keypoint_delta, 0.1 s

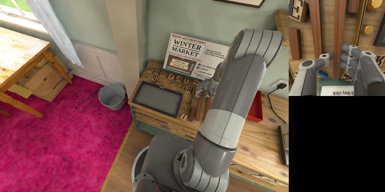R 450 822 485, -4 100 2, -93 -5 37, 20, tips 0 -22 174, 30 21 178, 0 21 177, -30 21 177. Base. Camera 879, 0 87 50, 100 0 0

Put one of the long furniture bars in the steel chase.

R498481500486500505514501495t500512495i500493498m500494498r500494498 B500500500
